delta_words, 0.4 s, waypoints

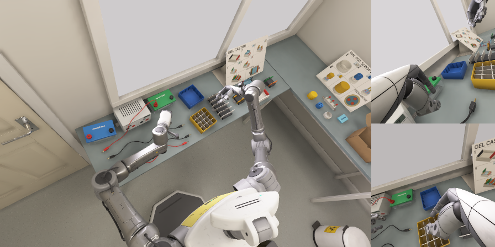R 390 1004 641, -59 70 -40, -13 41 90, 10, tips 15 32 134, 16 69 135, 7 47 80, -11 43 72. L 110 1126 546, 19 92 34, -4 35 -93, 9, tips 16 -32 134, 17 -69 135, 7 -47 80, -11 -44 71. Base. Camera 2029, 17 89 42, 98 -18 0

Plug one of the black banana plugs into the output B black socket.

R right 0t499500500i500501500m500500501r500500500 L right 22 down 25 near 16 tipnear 7 ccw 14 tipright 20t500500500i500500500m500500500r500500500 B500500500
